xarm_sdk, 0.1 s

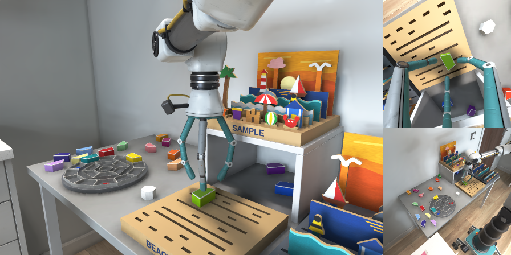R 518 -172 85, 0 0 -100, 78 63 0, 60, tips 0 -36 199, 31 18 200, -31 18 199. Base. Camera 110 -581 346, 65 72 -24, 74 -67 -2
arm.set_servo_cartesian([517.6, -172.5, 85.0, 179.8, 0.0, 128.9])
arm.set_gripper_position(290)
arm.move_thumb(0.0, -36.1, 199.5)
arm.move_index(31.4, 18.5, 199.5)
arm.move_middle(-31.2, 18.3, 199.4)
base.move(0.0, 0.0, 0.0)

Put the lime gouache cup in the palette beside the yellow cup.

arm.set_servo_cartesian([517.3, -172.9, 85.1, 180.2, -0.3, 127.9])
arm.set_gripper_position(289)
arm.move_thumb(0.0, -36.8, 199.8)
arm.move_index(31.4, 18.1, 199.8)
arm.move_middle(-31.8, 19.0, 199.4)
base.move(0.0, -0.1, 0.0)
